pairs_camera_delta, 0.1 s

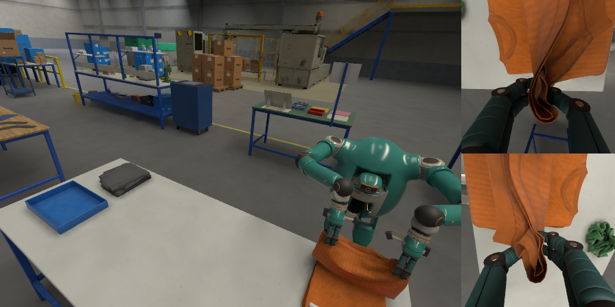R 397 354 888, -13 96 23, -33 18 -93, 2, tips 0 -16 147, 12 4 146, -12 4 146. L 600 425 782, -21 94 27, 62 -8 78, 1, tips 0 12 147, 12 -7 147, -12 -5 147. Base. Camera 909, 5 -89 -45

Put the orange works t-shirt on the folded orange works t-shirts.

R: position x=-3 y=+5 z=-2 rotation rx=-0.1 ry=+0.0 rz=+0.1 grip=-2 thumb thumb_x=+0 thumb_y=+36 thumb_z=-21 index index_x=+0 index_y=-25 index_z=-15 middle middle_x=+0 middle_y=-23 middle_z=-14 | L: position x=-3 y=+6 z=-2 rotation rx=-0.1 ry=+0.0 rz=+0.0 grip=-1 thumb thumb_x=+0 thumb_y=-34 thumb_z=-21 index index_x=+0 index_y=+26 index_z=-14 middle middle_x=+0 middle_y=+25 middle_z=-14 | base forward=+0 left=+0 turn_left=+0.0
